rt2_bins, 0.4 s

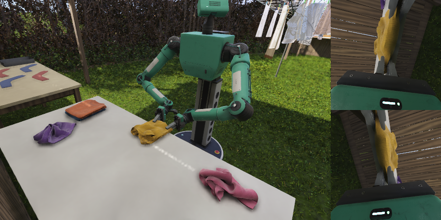R 520 -69 807, 97 22 -14, 15 0 99, 9. L 525 50 809, 97 -21 -14, -14 0 -99, 9. Base. Camera 1241 600 1461, -68 -54 -49, -64 77 3

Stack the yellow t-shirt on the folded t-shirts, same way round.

0 128 128 140 128 135 130 245 127 128 140 128 136 128 243 128 128 128
